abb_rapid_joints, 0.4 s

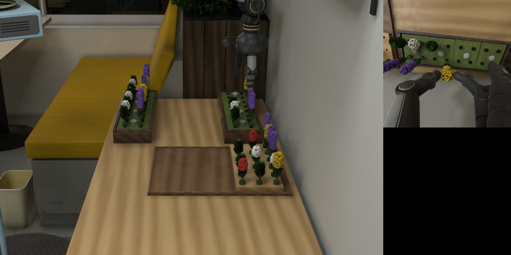R joints 13 69 -1 63 1 49 -77, 889 -199 179, -1 0 -100, 45 89 0, 28, tips 0 -26 176, 30 100 174, 0 25 178, -30 108 170. Torso joints 749. Base. Camera -223 -1707 780, 46 80 -39, 87 -50 0
MoveAbsJ [13.2,68.7,-0.7,62.9,0.7,48.8,-77.3], vmax, fine, tool0;
g_MoveTo 27.8;
Set_thumb [0.0,-26.2,175.8];
Set_index [30.3,100.2,174.4];
Set_middle [0.0,24.9,178.4];
Set_ring [-30.3,107.8,170.5];
Set_torso [748.6];
Set_base [0.0,0.0,0.0];

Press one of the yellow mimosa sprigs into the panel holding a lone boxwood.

MoveAbsJ [13.2,70.6,-0.5,62.1,0.6,47.4,-77.2], vmax, fine, tool0;
g_MoveTo 12.7;
Set_thumb [0.0,-16.7,172.9];
Set_index [30.3,99.9,174.6];
Set_middle [0.0,9.4,173.5];
Set_ring [-30.3,108.7,169.4];
